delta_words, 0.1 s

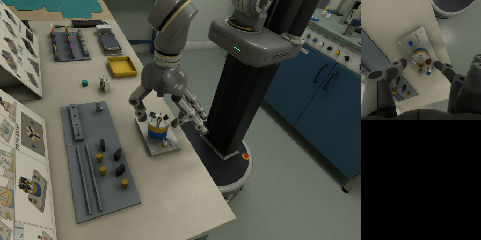R 11 437 484, 0 100 0, 100 0 -9, 68, tips 0 -47 176, 30 124 158, 0 44 178, -30 125 157. Base. Camera 1357, 11 66 74, 99 -16 0

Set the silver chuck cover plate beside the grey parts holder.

R right 0 close 10t500505500i500501499m500495500r500500500 B500500500
